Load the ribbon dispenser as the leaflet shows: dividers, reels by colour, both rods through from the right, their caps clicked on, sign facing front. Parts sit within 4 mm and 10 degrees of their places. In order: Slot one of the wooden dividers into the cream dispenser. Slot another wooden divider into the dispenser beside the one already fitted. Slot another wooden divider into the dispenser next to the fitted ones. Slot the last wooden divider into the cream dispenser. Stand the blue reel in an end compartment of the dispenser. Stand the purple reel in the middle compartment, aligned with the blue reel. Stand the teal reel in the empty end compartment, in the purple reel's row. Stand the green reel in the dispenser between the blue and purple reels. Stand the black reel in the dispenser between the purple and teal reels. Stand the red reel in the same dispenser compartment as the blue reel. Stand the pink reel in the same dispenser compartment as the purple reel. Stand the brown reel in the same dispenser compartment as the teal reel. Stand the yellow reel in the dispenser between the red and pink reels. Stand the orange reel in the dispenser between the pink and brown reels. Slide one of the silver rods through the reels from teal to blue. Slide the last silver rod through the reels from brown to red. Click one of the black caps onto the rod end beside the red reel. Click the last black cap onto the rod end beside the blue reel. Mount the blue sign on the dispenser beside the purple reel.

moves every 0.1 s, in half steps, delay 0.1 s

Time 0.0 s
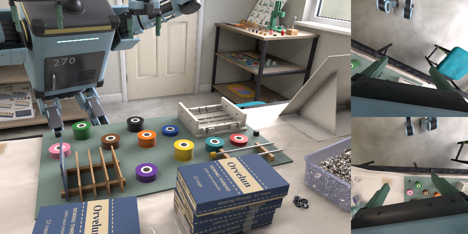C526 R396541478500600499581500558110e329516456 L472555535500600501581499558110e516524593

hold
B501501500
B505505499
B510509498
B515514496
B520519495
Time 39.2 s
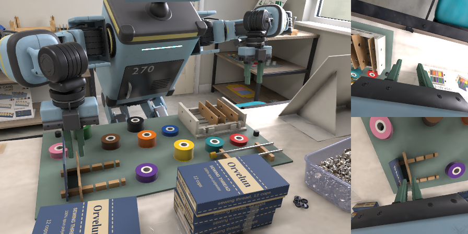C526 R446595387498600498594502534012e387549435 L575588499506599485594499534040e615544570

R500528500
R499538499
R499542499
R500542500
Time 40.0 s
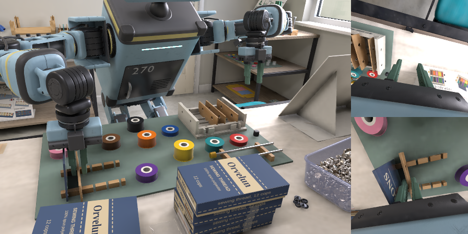C526 R446607386497600498594504534004e387553435 L575588499506599485594499534040e615544569

hold
hold
R501490501e499490501
R501474501e499486501
R504448501e501476501
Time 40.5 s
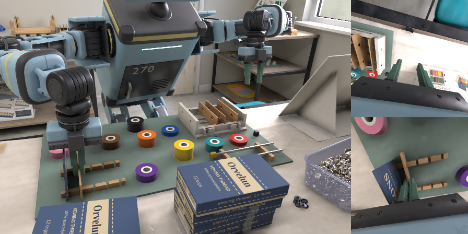C526 R446606386497600498594504534003e387551435 L574588499506599485594499534040e615544569

R507432507e507474499
R523436520
R538460538500500500500
R558476558
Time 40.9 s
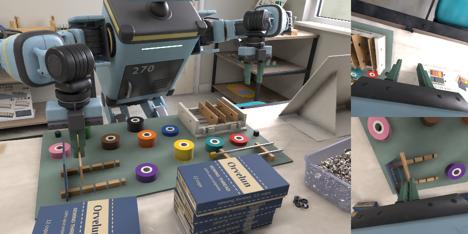C526 R450594390497600498594503534003e389547434 L574588499506599485594499534040e615544570

R570490572499500499500
R578496578
R579498579500500497500e537490486
R579498579e544484487 Le499498499
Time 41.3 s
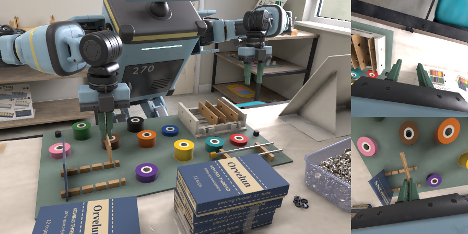C526 R463591403498600497594503534003e393546433 L574588499506599485594499534040e615544570

R578496580500500497500
R578496580
R579494579
R579496579499500499500e571486488
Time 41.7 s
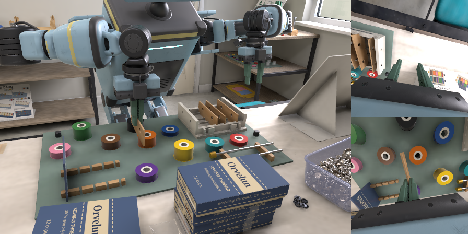C526 R482591423499600496594502534003e408543429 L575588499506599485594499534040e615544570

R579496579e578482493
R578496580500500497500e582482497
R578496580500500497500
R579494579
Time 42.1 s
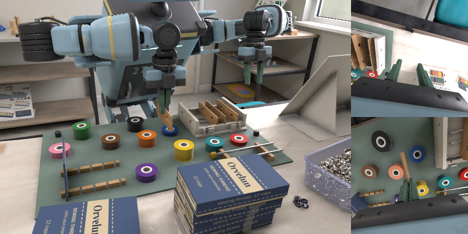C526 R498590440500600495594502534003e425539428 L575588499506599485594499534040e615544570

R579496579500500497500
R575498578e588486517
R571498573500500497500
R555504558
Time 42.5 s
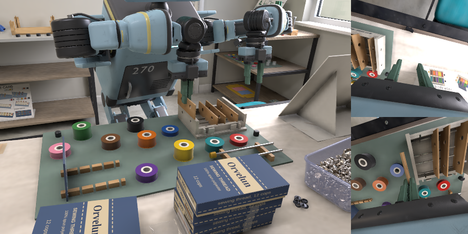C526 R515589457501600495594501534003e445537432 L575588499506599485594499534040e615544570

R540514539
R520532520499500499500
R507544507
R500540500
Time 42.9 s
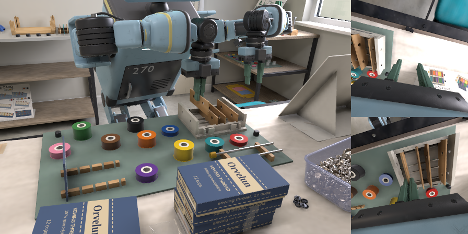C526 R522594465502600494594501534003e452539434 L575588499506599485594499534040e615544570

R500526500
R499512499
R500504500
hold
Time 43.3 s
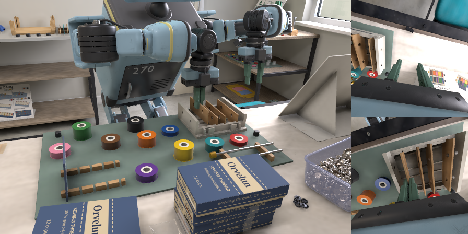C526 R522599465502600494594500534003e452541433 L575588499506599485594499534040e615544570

R500500500
hold
R499504499500498500500
R497508500
R494506500501498499500
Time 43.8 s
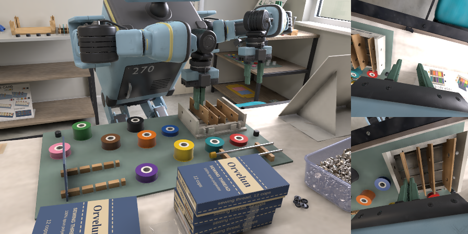C526 R522599465502600495594500534003e452542433 L575588499506599485594499534040e615544570

R493506499
R496506501501500501500
R499506504503500503500
R500506503506498503500
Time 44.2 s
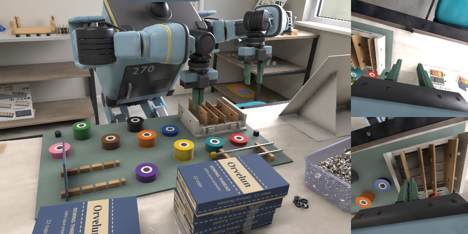C526 R521600465502600496594500534003e451543433 L575588499506599485594500534040e615544570

R500506500506498503500
R504504501506500503500
R506506503
R503506500
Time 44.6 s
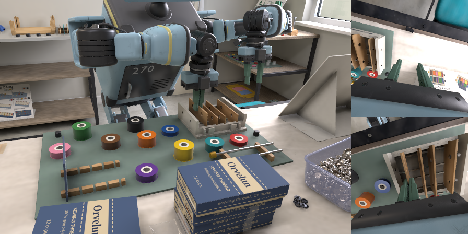C526 R521601465500600499594500535003e452544433 L574588499506599485594499534040e615544570

R499504499
hold
hold
hold
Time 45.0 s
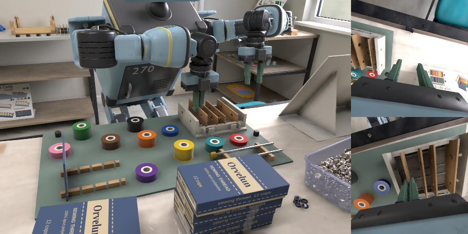C526 R521602465500600500594500535003e451545432 L575588499506599485594499534040e615544570

R500506500
R500514500
R500518500
R500516500500500500510
R499510499
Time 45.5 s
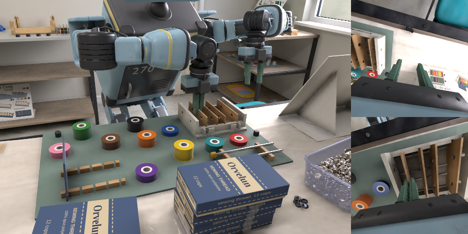C526 R521604465500600500594500535003e452546432 L575588499506599485594499534040e615544570

hold
hold
R500498500 L499500499500500500490
R500486500e499486501 L487500496500500503500
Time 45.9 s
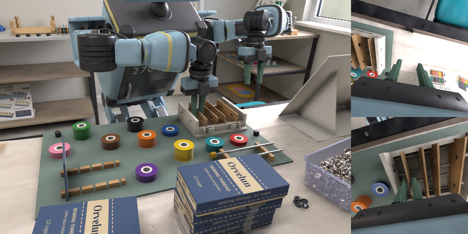C526 R521605465500600500594500535013e451547432 L574588499506599485594499534040e615544569

R501472499500500500540e496478501 L472500492500500508500
R500458500500502500540 L446498483500502517500
R497452497500506500540 L424498472500502525500
R493466496501514499538 L407496466500502531500
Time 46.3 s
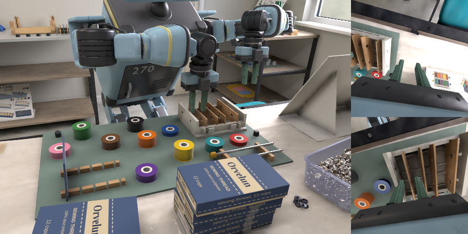C526 R521600465500600500594500534036e451543433 L568588497499599485594506534030e615543566

R489486492501524501500 L399498465500502534500
R484500490501532501500 L397496465500502534500e489506441
R482504487500536500500 L401496466502502533500e487504442
R480506489500536500500 L416496473500502528500
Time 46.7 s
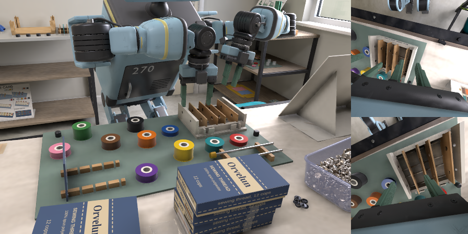C526 R518596463500600500599500515074e447540432 L545587488473595486590530533030e612544549

R480506489500538500500 L438498480499502521500
R482506487500538500500 L466500489499500513500
R482506487500538500500 L486500494
R480506489500538500500e477490497
